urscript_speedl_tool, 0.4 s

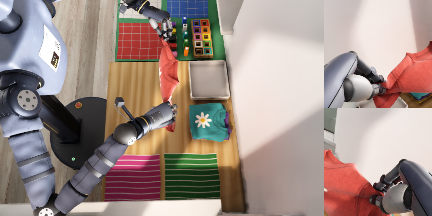R 26 883 362, 26 81 52, 86 -44 26, 0, tips 16 39 125, 22 53 126, 4 51 125, -12 47 122, -28 48 110. L 17 881 665, 29 81 -51, -87 44 21, 0, tips 14 -43 125, 23 -52 126, 3 -51 127, -13 -47 122, -28 -49 109. Base. Camera 1985, 1 93 37, 100 -1 0

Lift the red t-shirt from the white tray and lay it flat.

speedl(in_tool([0.000, 0.130, -0.056, 0.04, 0.01, 0.02]), a=5) # right
rq_move(255) # right
set_thumb([0.000, 0.000, 0.000]) # right
set_index([0.000, 0.000, 0.000]) # right
set_middle([0.000, 0.000, 0.000]) # right
set_ring([0.000, 0.000, 0.000]) # right
set_little([0.000, 0.000, 0.000]) # right
speedl(in_tool([-0.002, -0.129, -0.057, -0.04, -0.01, -0.03]), a=5) # left
rq_move(255) # left
set_thumb([0.000, 0.000, 0.000]) # left
set_index([0.000, 0.000, 0.000]) # left
set_middle([0.000, 0.000, 0.000]) # left
set_ring([0.000, 0.000, 0.000]) # left
set_little([0.000, 0.000, 0.000]) # left
set_base([0.000, 0.000, 0.000])
